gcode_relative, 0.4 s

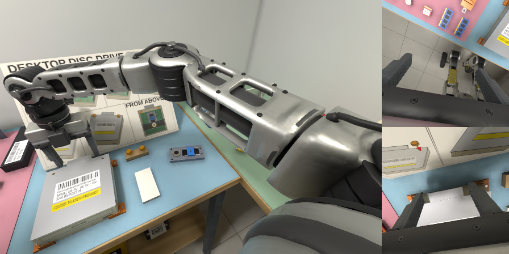R 540 -11 52, 0 0 -100, -23 -97 0, 78. L 371 253 256, 0 0 -100, 0 -100 0, 110. Head -40 38. Camera 106 -55 393, 60 -51 -62, -64 -77 0

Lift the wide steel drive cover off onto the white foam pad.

T1 G91 G1 X-0.3 Y0.4 Z-5.5
